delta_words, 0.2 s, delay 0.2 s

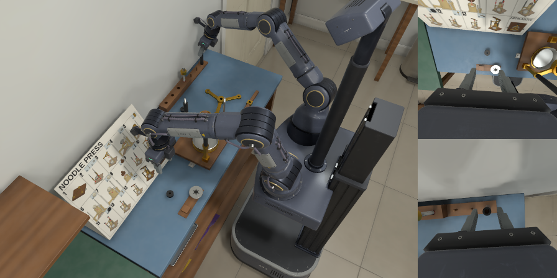R -38 1179 1413, -30 94 16, 48 0 88, 44. L -163 1042 655, 0 100 0, 49 0 87, 51. Base. Camera 2077, -1 81 59, 100 1 0

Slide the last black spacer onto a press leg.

R left 8 down 23 away 4 tipaway 0 L right 0 B500500500
